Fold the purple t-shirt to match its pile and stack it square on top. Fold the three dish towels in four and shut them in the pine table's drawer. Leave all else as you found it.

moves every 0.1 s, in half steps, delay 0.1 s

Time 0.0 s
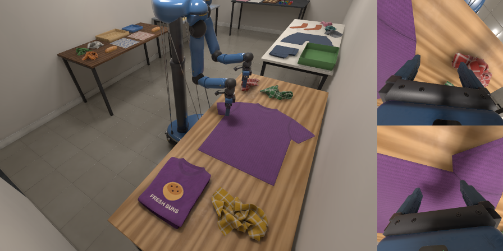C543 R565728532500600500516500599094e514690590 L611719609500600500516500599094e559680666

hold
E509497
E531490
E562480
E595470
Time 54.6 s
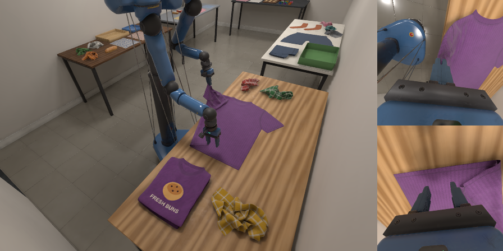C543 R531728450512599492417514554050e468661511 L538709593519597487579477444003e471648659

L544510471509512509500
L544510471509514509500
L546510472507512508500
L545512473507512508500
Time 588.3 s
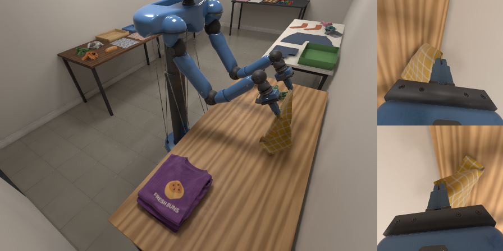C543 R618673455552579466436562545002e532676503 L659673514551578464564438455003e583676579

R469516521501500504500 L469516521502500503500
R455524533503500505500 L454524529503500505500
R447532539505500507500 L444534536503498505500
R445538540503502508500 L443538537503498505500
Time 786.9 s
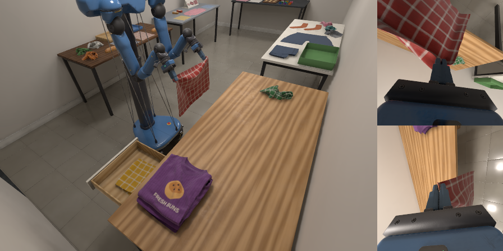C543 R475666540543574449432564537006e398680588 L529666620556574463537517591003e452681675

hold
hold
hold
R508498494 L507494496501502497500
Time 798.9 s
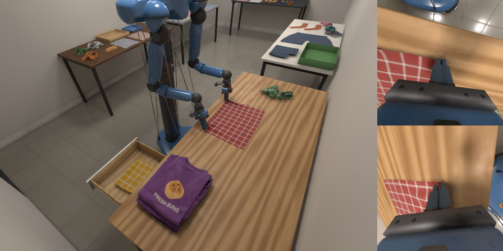C543 R522746505524588460422542546006e433679551 L573746591506600496552500585003e506681641

hold
R500500500
hold
hold
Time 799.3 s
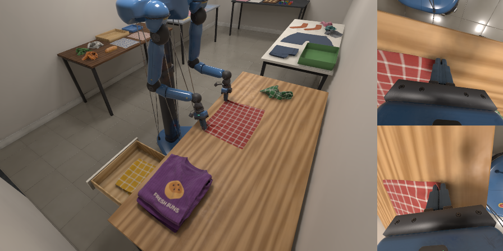C543 R522746505524589460422542547006e433679551 L573746591506600496553500585003e506681641

hold
R499500503500500500510 L502502503500500500513
R496502505500500500523 L504506507500500500527
R490500507 L507506510
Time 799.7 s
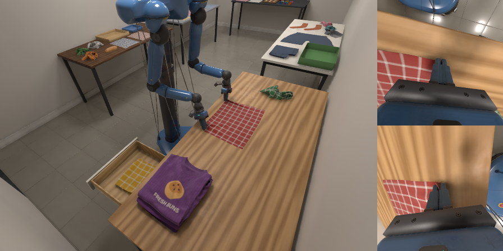C543 R522746505524589460422542547006e433679551 L573746591506600496553500585003e506681641

R487498509500500500523 L509502513500500500529
R481502510 L510500515
R479506512501500502503 L510498515
R477506513 L508498516
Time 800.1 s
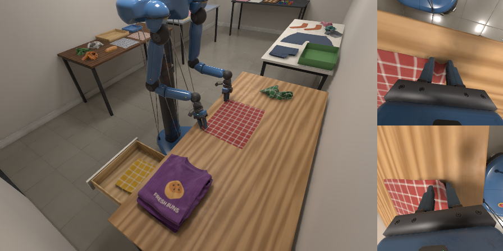C543 R520745506525588460422543546030e430678551 L575747594505600496552501585032e506681641

R477506513499500503503 L508498516502500499503
R479506512 L510498515
R476508511502500503500 L510498515
R476508511 L510500515
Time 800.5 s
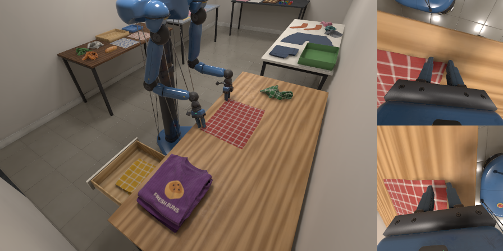C543 R517745508525588459423544546033e427677551 L578747597506600496553500585035e506681640

R476508511502500503504 L510500515
R476508511503500505500 L509498513
R476508511503500505504 L507498514500500500504
R476506511506500506500 L508496516
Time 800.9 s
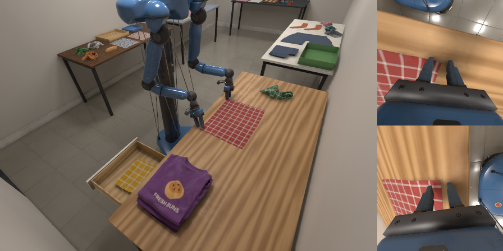C543 R514745510525588460423543546037e423675552 L580747601506600496553500585035e506681639

R476504511506500506503 L510494515500500500505
R478500510506500506500 L509494513
R481496508 L509494513
R491494504504500502500 L508494512
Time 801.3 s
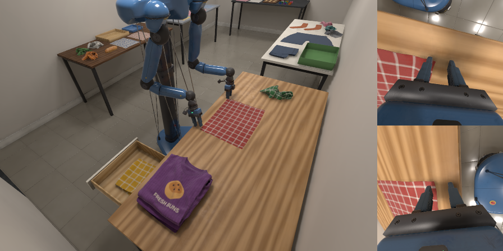C543 R510745512523590463421539548040e421674553 L582746604505600496553500585040e506681638

R495496503 L506496508
hold
R500498500
hold
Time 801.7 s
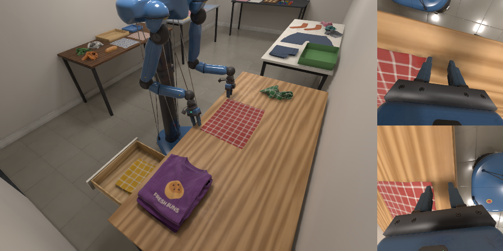C543 R509744513522591465421538549040e420674554 L583746606506600496553500585040e506681638

hold
R498486501506504501500 L501484502500506500500
R498470501513510501504 L504468502502514499504
R500456500517516501500 L506452501502520499500
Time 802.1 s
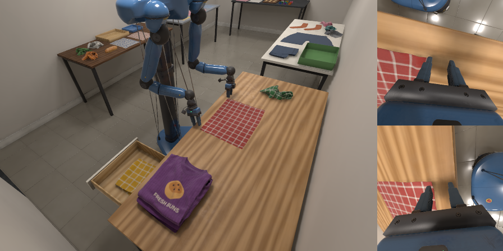C543 R509743513521592466422536550040e421674554 L583744606505600496554500584040e506681638

R501450497519518500505 L506444501503522501505
R501456497517514501500 L506452501503520501500
R500470500513510501500 L504466499501514502500
R498486501 L503482501
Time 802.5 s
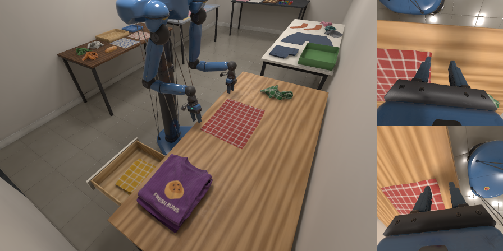C543 R509733512518596477428529563045e425675558 L584733606505600497567499575045e507682637

R500496500 L501496502500502500500
L500500500
hold
L500500500
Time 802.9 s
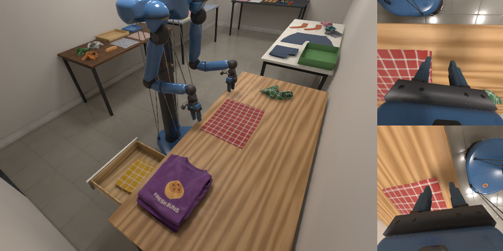C543 R509731513517596479430527566045e426675558 L585731606505600497569499572045e508682637

R500500500
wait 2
R503500505503504501500 L504498492500508500500
R508500509503508501500 L510498486502518499500
R516500513503510501500 L514498478502528499500
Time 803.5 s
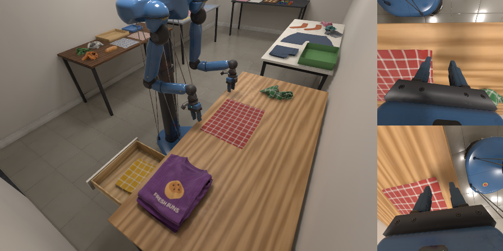C543 R509731513516596479431526568045e426676557 L586731605505600497572499569045e509682637

R518500517506512501500 L517498472503536501500
R518500517506512501500 L521498470503538501500
R519500518506512501503 L521498470500536500503
R519500518506514501500 L519498471500536500500
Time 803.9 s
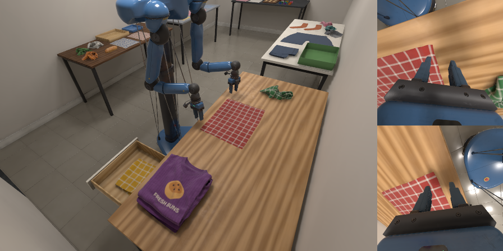C543 R513731517514597481437523574045e429677553 L590731599504600498588498548045e515682635

R519498518504514499500 L518496469502538499500
R517498518504512499500 L518498469502538499500
R518500517507512500500 L518498469502536499504
R519500518507514500500 L517498467502536499500
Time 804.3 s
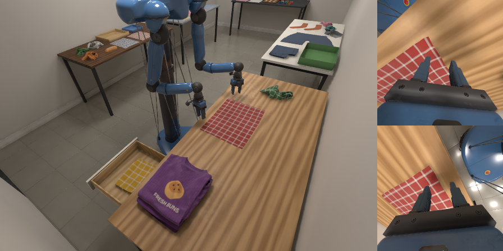C543 R518731521512598484446520582048e434679549 L594730591504600498598497517049e522682631

R519500518506514501500 L518498466502536499500
R519500518506512501500 L518498466500536500500
R519500518506512501500 L518498469501536502500
R519498518504512499500 L518498469502538499500
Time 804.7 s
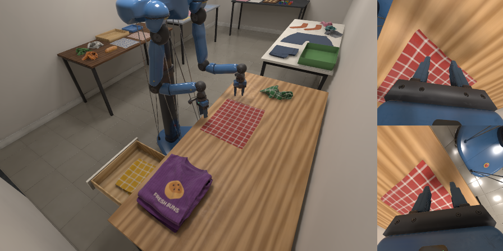C543 R522731525509599487455516588048e438680547 L598730584503600498599497489049e529681626

R517498518506512501503 L517498467502538499500
R518500517507514500500 L514500467502536499500
R519500518506514498500 L516500466502536499500
R519500518506512501500 L516500466500536500500
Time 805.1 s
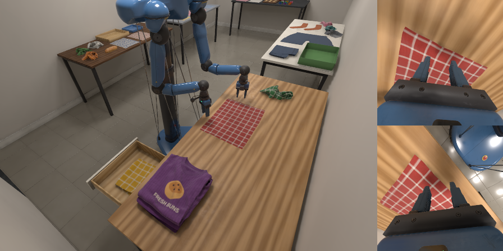C543 R526731530508599490464512593048e443681546 L602730576503600498592497461049e534680622

R518500517504514502500 L516498466500536500503
R518500517504514502500 L516498466500538500500
R519498518504512502500 L516500466501538502500
R519498518503514501500 L515500464503536501500
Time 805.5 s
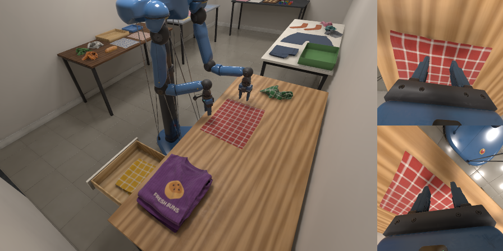C543 R530731533506600492473509596051e447682545 L605730569502600498579497439052e538678618

R518500517503514501500 L515500464502536499500
R517500518504512502500 L515500464500536500500
R519500518504512502500 L515500464500536500500
R519500518504514502500 L513500462500536500500
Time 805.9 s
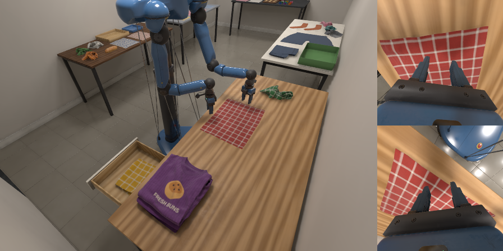C543 R534731537504600494483507598051e452682544 L608730561501600499559498419052e544675612

R518498517504514502500 L512500461500538500500
R517500518504514502500 L512500461500538500500
R519500518503514501503 L512500463501536502503
R519500518503512501500 L512500461501536502500
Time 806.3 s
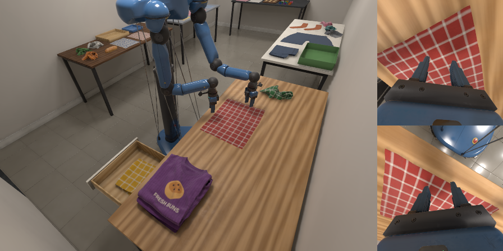C543 R539731541502600496494504600051e458682544 L611731553501600499533499405052e549671606

R518498517504512502500 L512502461500536500500
R518498517506514501500 L512502461500536500500
R517500518506514501500 L511500462500536500500
R514500514503510501500 L509500470500528500500
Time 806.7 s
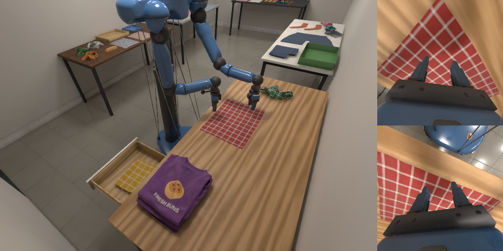C543 R543731545500600500505500600054e464682544 L614731543500600500501500400055e556664597

R508500509501506502500 L504500481500518500500
R505498504 L502498489499510498500
R501498502
hold
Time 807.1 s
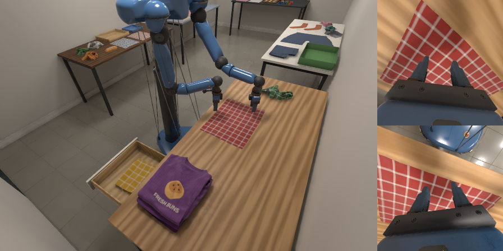C543 R545731546499600500508500600054e466682544 L615731540500600500492500400055e558662595

hold
B500501499
R500500500 B501506492
B502515479
B504526465
